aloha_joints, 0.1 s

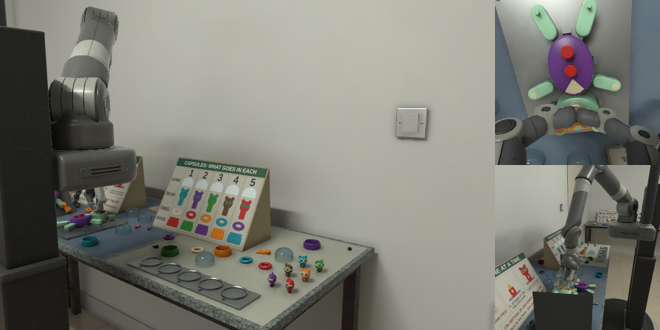R joints -51 48 13 108 -30 30 -13, 305 447 55, 0 0 -100, 8 100 0, 0, tips 0 -13 158, 30 122 159, 0 8 160, -30 122 159. Torso joints 854. Base. Camera -376 -929 441, 73 67 -15, 67 -74 1
[-0.887, 0.840, 0.221, 1.893, -0.524, 0.516, -0.224, 0.00, 0.000, -0.013, 0.158, 0.030, 0.122, 0.159, 0.000, 0.008, 0.160, -0.030, 0.122, 0.159, 0.854, 0.000, 0.000, 0.000]

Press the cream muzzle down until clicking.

[-0.895, 0.870, 0.211, 1.881, -0.526, 0.496, -0.213, 0.00, 0.000, -0.011, 0.157, 0.030, 0.119, 0.162, 0.000, 0.005, 0.159, -0.030, 0.118, 0.162, 0.854, 0.000, 0.000, 0.000]
